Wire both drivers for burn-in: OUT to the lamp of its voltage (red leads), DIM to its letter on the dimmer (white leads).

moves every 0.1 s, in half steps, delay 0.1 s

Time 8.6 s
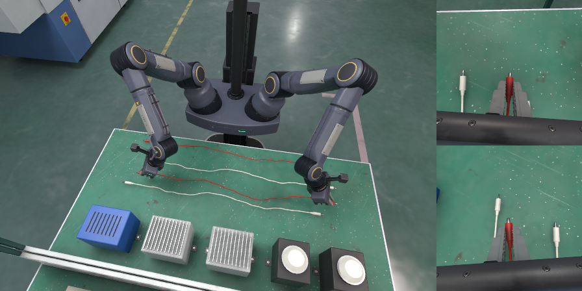C555 R418718363441581497495500600010e427618419 L600720328553581474456500410010e602621395

R567458444500436500500 L441452469500562500500e505478533
R569470444500436500500 L437464468500562500500
R569480444500438500500 L436476470500560500500
R571486444500436500500 L435482468500562500500
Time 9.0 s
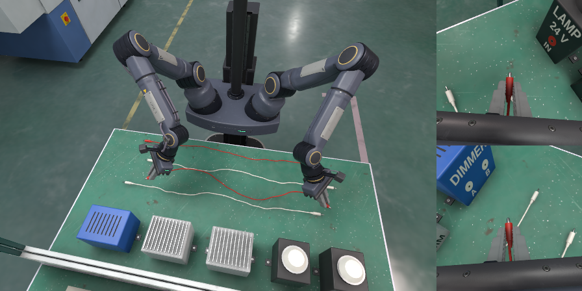C555 R432711351448581472452500588010e429615421 L588711321537581455422500437010e603617400

R576494441498434500500 L429490466500564500500
R576502441498436500500 L429500466498562500500
R578510439500438500500 L429512466500562502500
R580520435500436498500e491532465 L427522463500562502500
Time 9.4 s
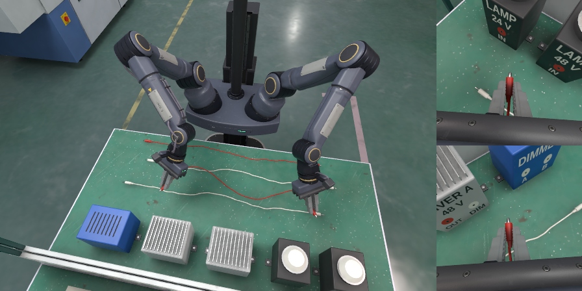C555 R447710339466581452418500558010e430617417 L574710314514581443403501477010e604619399

R581540429500440498500e493550447 L427542459500560500500
R575560428498448500500 L431558458498556500500
R551566444498468500500 L453562466498536500500
R525556466 L476554476
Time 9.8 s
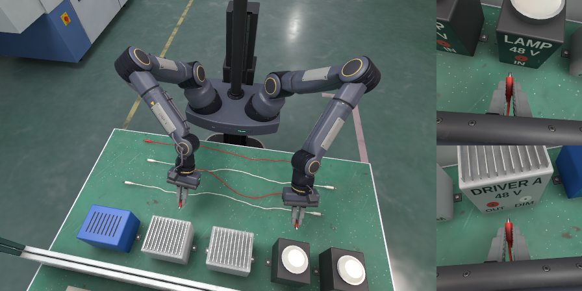C555 R463719325487581443402499522010e430628406 L560720305490581442401500517010e607630389

R505532486 L489532491500502500500
hold
R498500502 L500498504
hold
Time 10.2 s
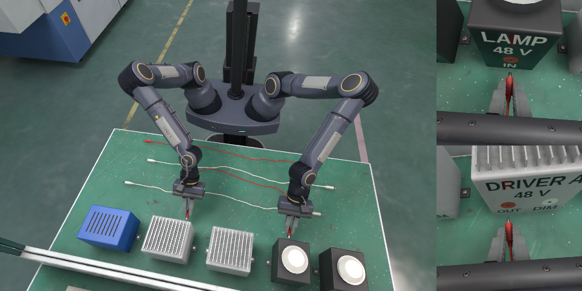C555 R465725321489581442402500519010e431631403 L558725303489581442402500520010e606633386

hold
hold
R495498488 L497498486
R492498473 L493498471
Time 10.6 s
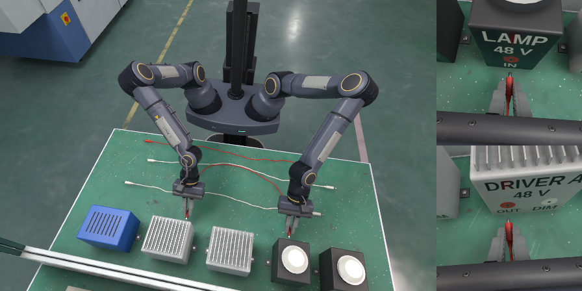C555 R465725321489581442402500519010e431631403 L558725303489581442402500519010e606634386

R495500471 L493498471
R496500480 L496498482
R497496488 L497496488e503516490
R497496488498500500500 L497496488498500502500
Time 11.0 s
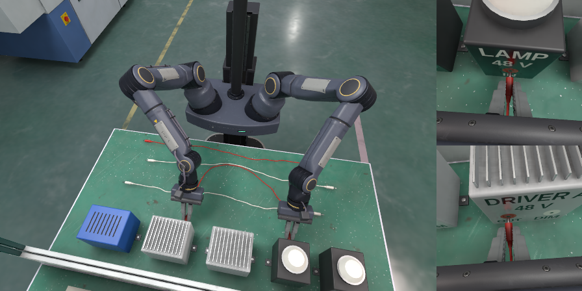C555 R464726316488581442402500519010e431633401 L557726297489581443402500519010e605637383

L497498490
R499496494
hold
hold
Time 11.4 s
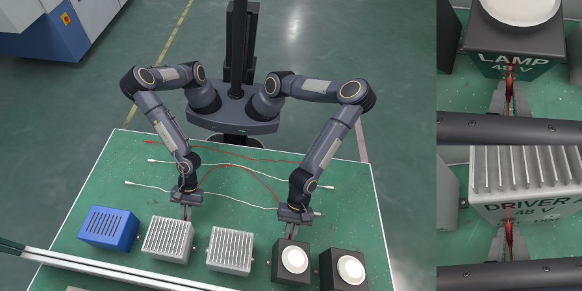C555 R464726315489581443402500520010e431634400 L557726297488581443402500519010e605638383

R495496484496500502500 L497496484496500500500
R494496473494500501500 L494496473494500499500
R495496471 L495496471494500501500
R494496475 L494496475494500501500
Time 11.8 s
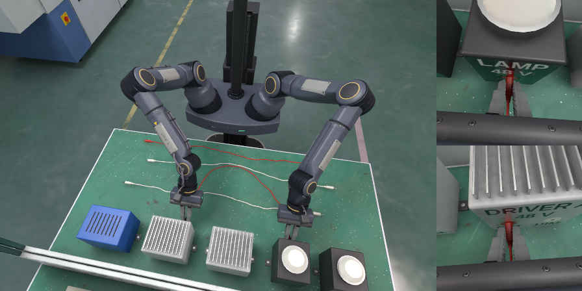C555 R463726313488581443402500520010e432635399 L557726295489581442402500519010e605639381

R494496475492498501500
R496496478 L494496477
R499496492496500500500e494502501 L497496492496500502500
R502496504500500498500 L500496504500500500500
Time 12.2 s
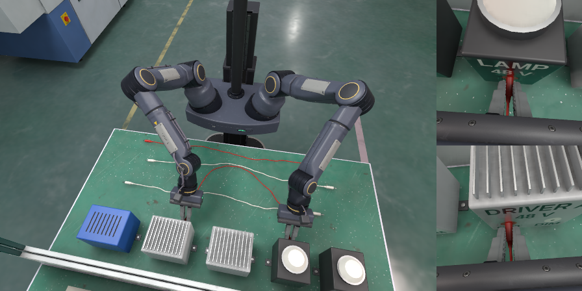C555 R463726313488581442402499519010e432635400 L557726295489581443402500519010e605639381

R501498508 L501498508
hold
R499498506500500500500
hold
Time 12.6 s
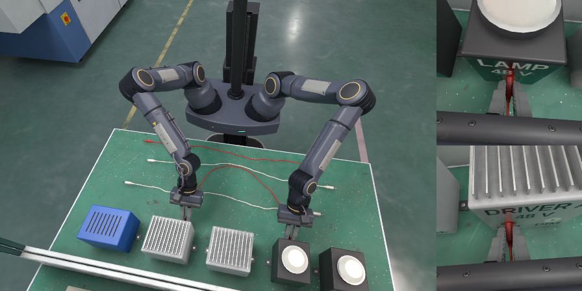C555 R463726313489581442402500519010e431634400 L557726295489581443402500519010e605638382

hold
R499498506500500500516 L500498504500500500515
hold
hold
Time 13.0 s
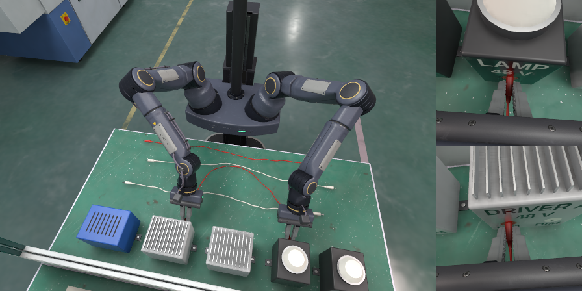C555 R463726313489581442402500519010e431634400 L557726295489581442402500519010e605638382

R501498506
hold
R500498502
R497496506 L499494506
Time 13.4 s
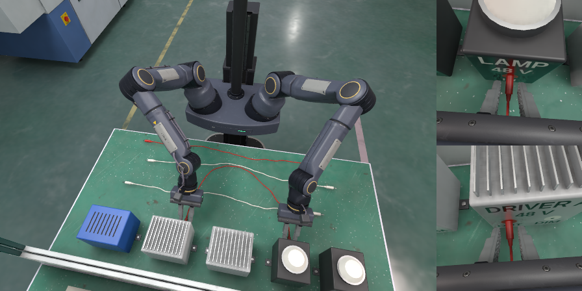C555 R464725314489581442402500519026e431634400 L557726296489581443402500519025e605638382

R498476526 L506476523
R494456550500504500500 L518456546500496500500
R481448581500520500500 L536448569500478500500
R467458601500540498500 L547456583500458500500
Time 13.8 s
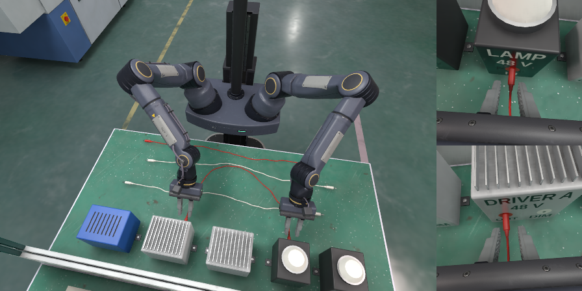C555 R462719323486581443403500524026e430626407 L561719304492581442401500513025e606629390

R458472605500554498500 L551472581502446500500
R457484597502560500500e509468531 L552484575502440500500
R458494589502564500500 L552494569502438500500
R458500585502564500500 L550496567500436500500
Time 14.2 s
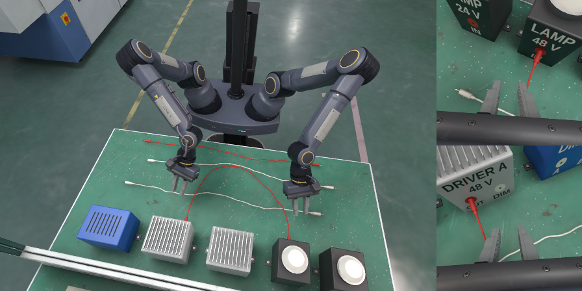C555 R454715343466581453420501560026e431618415 L571715319515582444403500474025e603619398

R460502583500564500500 L550500565500438500500
R461504579502562500500 L549504563502440500500e494494501
R461508581502562500500 L549506563502438500500e496500498
R461510581502562500500 L549510563502438500500e496502496
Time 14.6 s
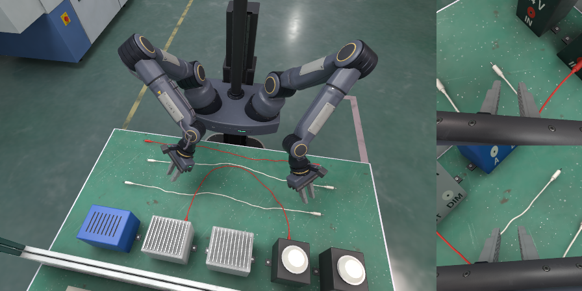C555 R446716359449582473453500588026e433616416 L581716332537582456424499435025e602617400

R458514583500562500500 L548514565500438500500e497502494
R458518583500562498500 L550516567500440500500e501504494
R454526586500562498500 L556524569502440500500
R450532586502558500500 L558532565502442500500
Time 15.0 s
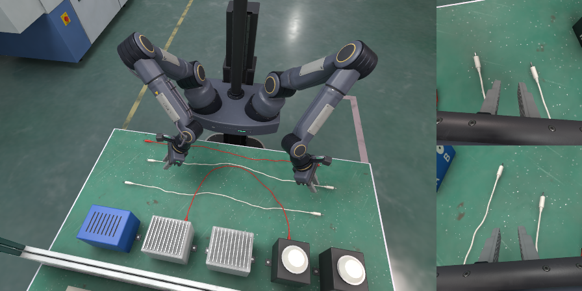C555 R437720376443582497496501600026e432616418 L592719345551582476458499409025e602617400

R456534568502544500500 L552536551502456500500
R464534547500530500500 L539534532500470500500
R480522524500514500500 L523522516
L507508507500496500500
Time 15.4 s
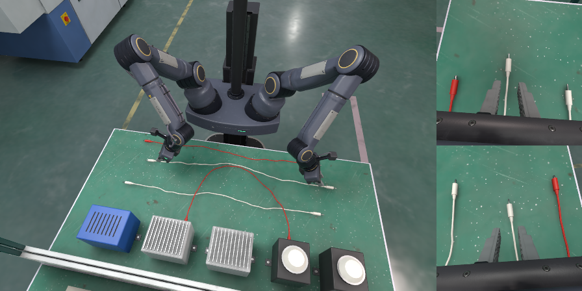C555 R429726386444582511519500598026e429618417 L600726352555582489481500402025e603620398

R500500502
R500500502500500500500
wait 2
L500498500
L498498500
hold
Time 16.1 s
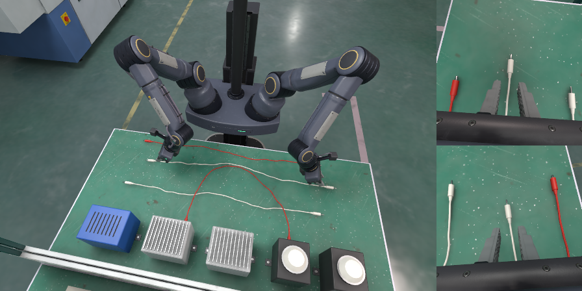C555 R429726386444582511519500598026e429618417 L600726352555582489481500402025e604620397

hold
hold
R469516507500494500500 L531516495
R441534513500488500500 L557534491
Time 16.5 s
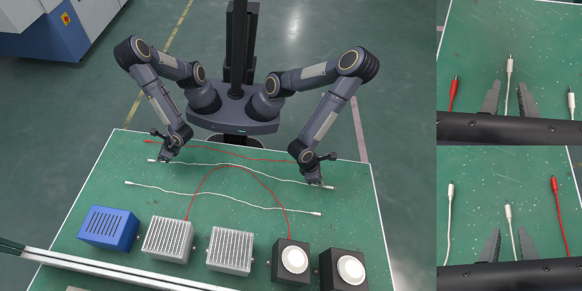C555 R428727386444582510518500598026e428618417 L602727352556582489480500402025e604620397

R438546515500490500500 L559546491
R459544510500494500500e473526492 L541544494
R477534506e481522488 L522532496
R490518503 L508516501500500498500
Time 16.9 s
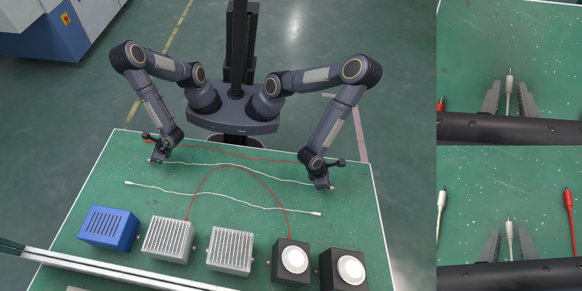C555 R418736388443582508513499599026e423622417 L611736350555583489481500402025e608626395

R498502502498498500500
hold
L500498502
R500500500500500500474 L500498502500500500474
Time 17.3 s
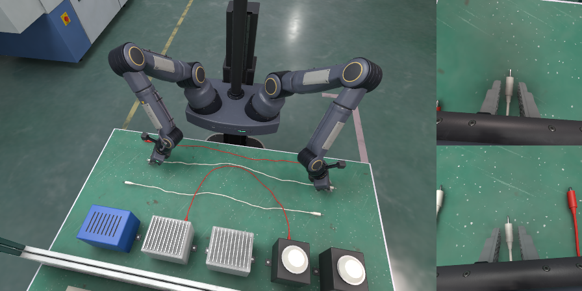C555 R418737388443582507512500599026e423622416 L611737350556582489481500402025e608626394

hold
hold
hold
hold
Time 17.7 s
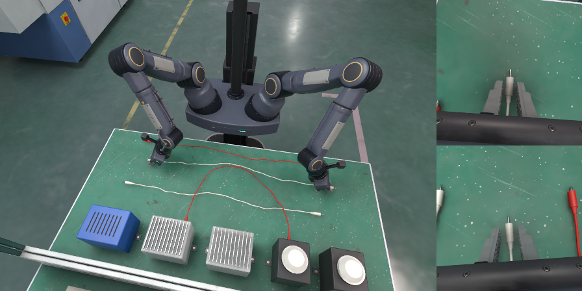C555 R418737388443582507512500599015e423623416 L611737350556582489481500402011e608626394

hold
hold
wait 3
R500478502 L488468501
R500454498500498500500 L470438499
